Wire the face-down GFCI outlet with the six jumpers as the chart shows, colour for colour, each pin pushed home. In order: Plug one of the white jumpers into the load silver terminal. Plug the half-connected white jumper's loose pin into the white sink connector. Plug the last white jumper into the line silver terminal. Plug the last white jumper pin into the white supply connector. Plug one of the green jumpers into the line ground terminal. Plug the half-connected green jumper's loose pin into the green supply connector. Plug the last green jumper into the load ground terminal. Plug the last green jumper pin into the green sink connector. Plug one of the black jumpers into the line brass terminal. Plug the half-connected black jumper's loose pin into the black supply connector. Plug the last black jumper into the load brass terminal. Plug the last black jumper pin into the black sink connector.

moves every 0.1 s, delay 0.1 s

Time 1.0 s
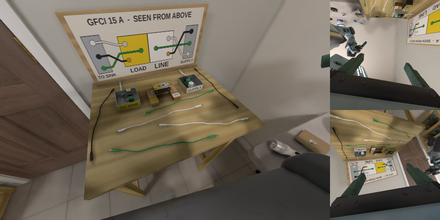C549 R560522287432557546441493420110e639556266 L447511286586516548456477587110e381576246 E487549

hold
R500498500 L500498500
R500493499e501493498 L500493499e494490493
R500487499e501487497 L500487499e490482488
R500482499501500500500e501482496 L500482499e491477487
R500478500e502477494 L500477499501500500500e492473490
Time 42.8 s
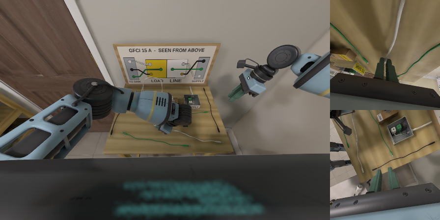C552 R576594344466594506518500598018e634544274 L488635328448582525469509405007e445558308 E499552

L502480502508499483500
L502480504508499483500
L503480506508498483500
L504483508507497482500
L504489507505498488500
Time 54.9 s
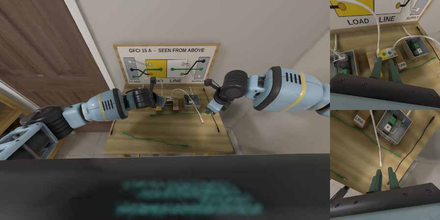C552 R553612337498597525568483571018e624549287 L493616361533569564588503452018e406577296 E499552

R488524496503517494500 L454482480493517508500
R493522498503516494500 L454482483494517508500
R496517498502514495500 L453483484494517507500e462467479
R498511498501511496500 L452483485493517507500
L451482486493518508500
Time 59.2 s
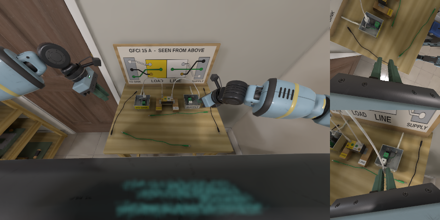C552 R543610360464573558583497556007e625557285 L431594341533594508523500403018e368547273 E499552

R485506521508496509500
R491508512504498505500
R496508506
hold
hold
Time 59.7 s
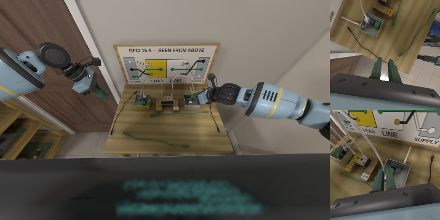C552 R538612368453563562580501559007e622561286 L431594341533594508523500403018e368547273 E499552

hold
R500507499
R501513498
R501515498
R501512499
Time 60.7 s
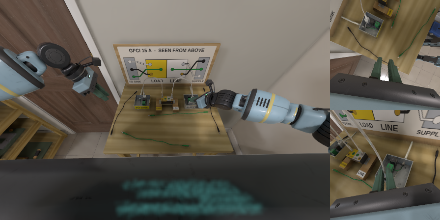C552 R538620367453563562580501559007e621566286 L431594341533594508523500403018e368547273 E499552

hold
hold
R500508499e499499502
R500513499
R501515499498500499500
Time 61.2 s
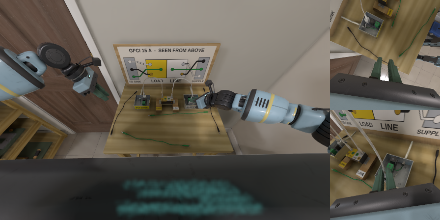C552 R538621368454563562580501559007e621565286 L431594341533594508523500403018e368547274 E499552

R501517498496500498500
R501520498
R501521497496500497500
hold
hold
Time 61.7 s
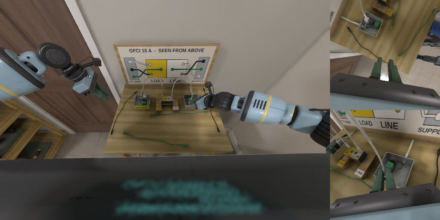C552 R538622368453562563580500560007e620567287 L431594341533594508523500403018e369547274 E499552

hold
hold
R501512498496500498500
R500506499497500499500
R500504499
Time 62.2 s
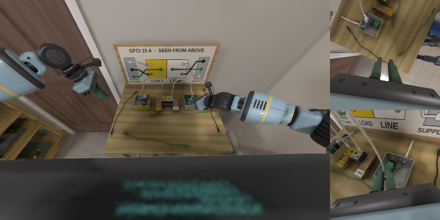C552 R538622368453562563580500560007e621567286 L431594341534594507523500403018e369547274 E499552

hold
hold
hold
R500503499498500499511 L506504501499501504500
R500502499 L515508502499501509500
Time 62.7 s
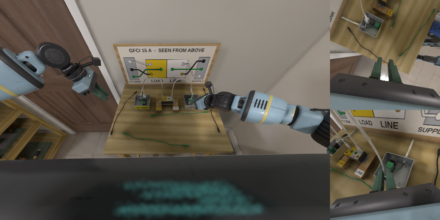C552 R538622367453563562580501560007e621566286 L431594341533594508523500403018e368547273 E499552

R500501500 L529513504498501513500
R501499500 L539517505497502515500
R502499498 L543521505497502516500
R504497494 L544522505497502516500e549499539
R509494489 L543523505497502516500e554499536
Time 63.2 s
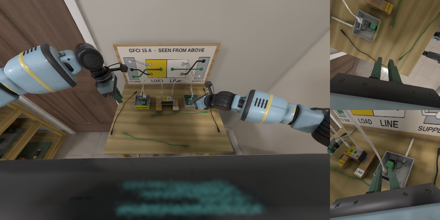C552 R538622367454564561580501560018e621565286 L447601343511599503519501402018e383547290 E499552

R514491485 L543523505497502516500e558502532
R518488482499496498500 L542525504497502516500e561506527
R521485480497492495500 L540526504498502516500
R523483481495488492500 L539528504498502516500
R524483481493485491500 L537531504497502516500
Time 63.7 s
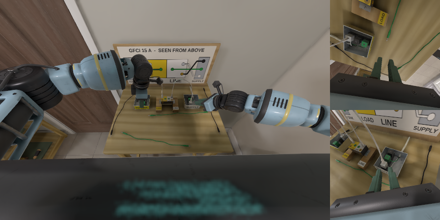C552 R546616359453567558577499564018e629558279 L470614346480598497516500401018e415549306 E499552

R525482483493484491500 L530531503497502515500
R526481484493484490500 L523530502498502515500
R525480485493484490500 L513523501498502513500
R525479486493484490500 L505515501499501510500
R526479488493484491500 L500507501
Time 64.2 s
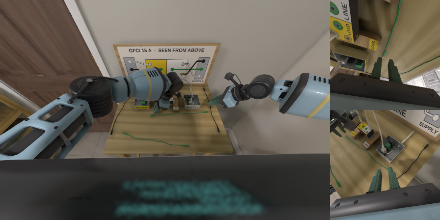C552 R560606350453581536555495583018e635546273 L484629347453588493512499401018e449558307 E499552

R525480489493484491500 L500503500500501501500
R523482491493484490500
R521484493494485490500
R515489495495487492500
R509493497496490494500e495492508
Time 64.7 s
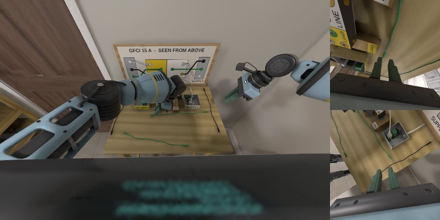C552 R574595344463592512526498597018e635541272 L484630347449586494511499401018e453560306 E499552

R504497499497495496500
hold
R500501500500500500500
hold
L499501500500499500504
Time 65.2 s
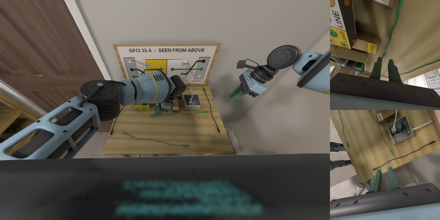C552 R576594343466594506519500598018e634539274 L484630347450586494511499401018e453560306 E499552

L492507500500494500500
L486513499500490500500
L487516499500489500500
L492516499500490500500
L497513499500494500500
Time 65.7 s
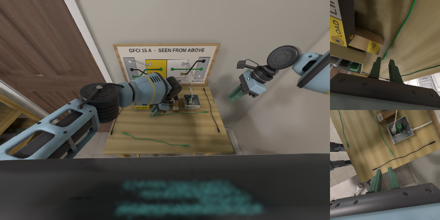C552 R576594343466594506519500598018e634539274 L480635347451586488523499403022e452563306 E499552

L499508500
hold
L500502500500500500500
hold
hold
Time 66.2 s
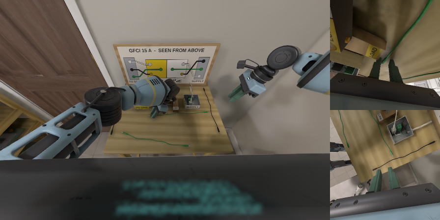C552 R576594343466594506519500598018e634539274 L479638347451586485529499404022e453565305 E499552

L500501500500500500478
hold
hold
hold
hold
hold
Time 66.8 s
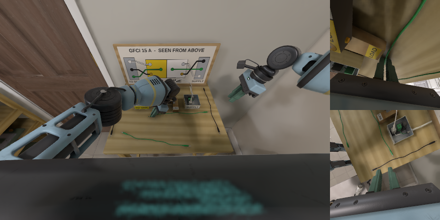C552 R576594343466594506519500598018e634539274 L479638347451586485529500404007e453565305 E499552

hold
L499496501503501497500
L499490501507502493500e468485509
L499481501511503490500
L500476499512503488500
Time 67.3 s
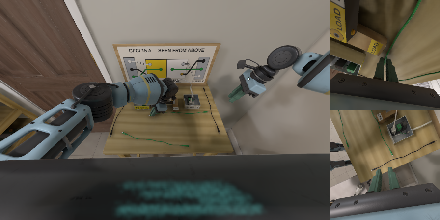C552 R576594343466594506519500598018e634539274 L479635347457590493527505404007e446562307 E499552

L501473499513503487500
L501473498513503487500
L501473497513502487500
L501474497512501486500
L500474496512500486500e464487493
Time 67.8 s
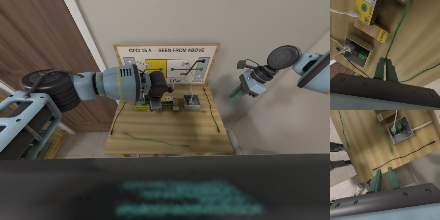C552 R576594343466594506519500598018e634539274 L479621346480596518525523406007e423552308 E499552

L498474494512500486500e464488491
L498475493512499486500e465492489
L498476493512498486500
L503477497511498485500
L509481503510497485500
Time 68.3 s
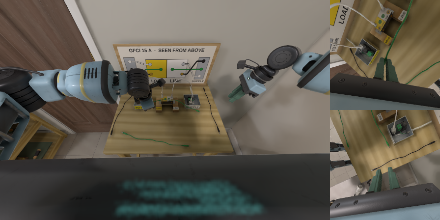C552 R576594343466594506519500598018e634539274 L479607343504592540535536414007e404547302 E499552

L514491510510496485500
L518501515509496484500
L520506517509495484500
L519507518508494484500
L519508517507493484500
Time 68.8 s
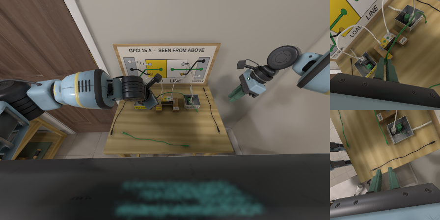C552 R576594343466594506519500598018e634539274 L487605350525579556553538424007e399554299 E499552

L518509517506493483500
L517509518505492483500e507524497
L517508518504492484500
L517507519503491484500
L516507520502491484500
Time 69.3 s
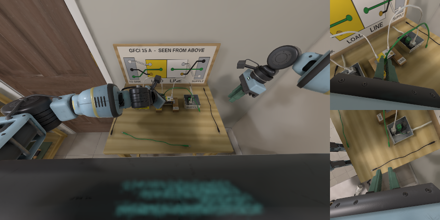C552 R576594343466594506519500598018e634539274 L497610360537563568573525437007e403567298 E499552

L515506521501491484500
L512505520500491484500
L509506517499492487500
L507507513499494490500
L504505508500496494500
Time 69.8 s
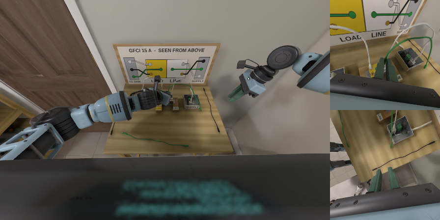C552 R576594343466594506519500598018e634539274 L504613370541552575586504450007e411579296 E499552

L502505503
L500502500500500500500
L500501500
hold
hold
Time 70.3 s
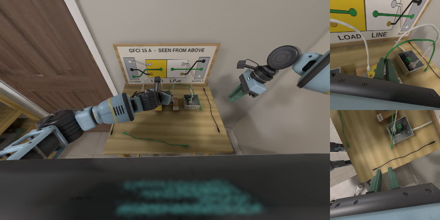C552 R576594343466594506519500598018e634539274 L505615371541551575587501452007e413582296 E499552

hold
hold
hold
hold
hold
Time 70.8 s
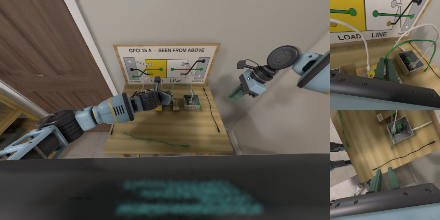C552 R576594343466594506519500598018e634539274 L505615371541551575587501452007e413582296 E499552

hold
hold
L499505500
L499510500e500502499
L499512500
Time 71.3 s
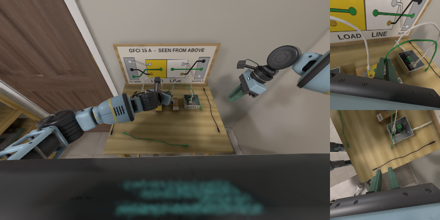C552 R576594343466594506519500598018e634539274 L505617371541551575587501452007e413583295 E499552

L500511500
L500510499
L500507500
L500505500
L500504500
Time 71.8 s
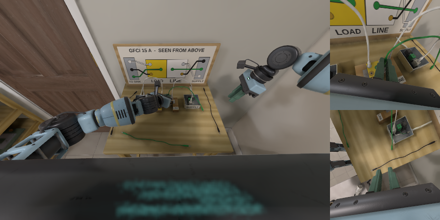C552 R576594343466594506519500598018e634539274 L504621371541551576587501452007e413585295 E499552

hold
hold
hold
L500507500
L500512500499500501500
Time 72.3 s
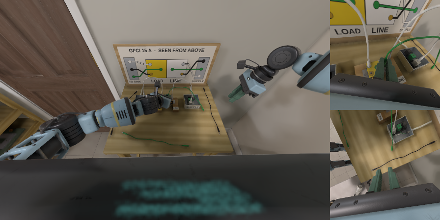C552 R576594343466594506519500598018e634539274 L504622372542550576587501451007e413585294 E499552

L499515500498500501500
L499517499497500502500
L498520499496499502500
L498522499495499502500
L498521499
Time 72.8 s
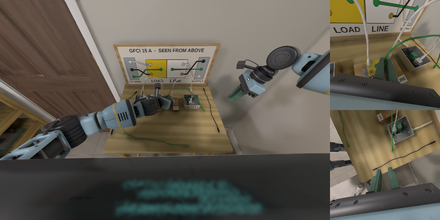C552 R576594343466594506519500598018e634539275 L505624372542550576587501451007e414587294 E499552

L498519499495500503500
hold
hold
L498511500496500502500
L499505500497500501500e500495503
L499503500
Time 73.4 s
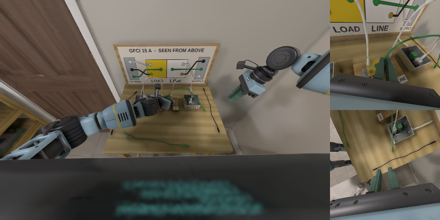C552 R576594343466594506519500598018e634539274 L505624372542550576587501451007e414587294 E499552

L499503500498499501500
hold
hold
R495505503502504498500 L499502500499500501511
R489512507505509496500
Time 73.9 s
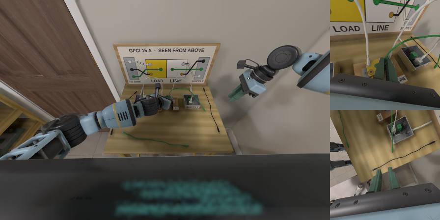C552 R576594343466594507519500598018e634539274 L505624372542551576587501452007e414586294 E499552

R479523512506513495500 L499501500
R473532516507515494500
R471538517508516494500 L498499497
R473538515509516494500 L494497493
R479537511509516494500e480510524 L488494487
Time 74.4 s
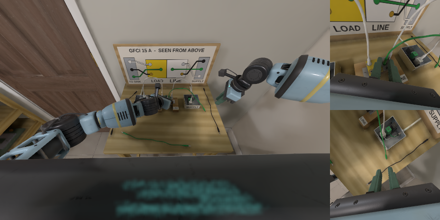C552 R564607350479595524541486590018e629542282 L504624371541552575587501452018e414586294 E499552

R484534508509516494500 L482490482
R491525505507514495500 L474488479498504502500
R496515502505510497500 L469484478496507505500e461473494
R500508500503506498500 L465484480495510507500e459463495
L463484481494512509500
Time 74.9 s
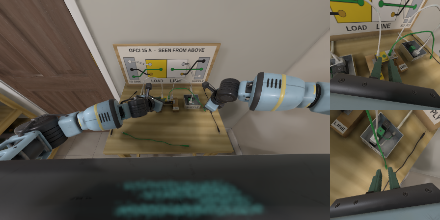C552 R557622354495591540560471574018e620547291 L493618361543555572585502447018e399581290 E499552

L462486482492514510500
L462484484492514509500
L461485486493513509500
L460485487493513509500
L460485488493514509500
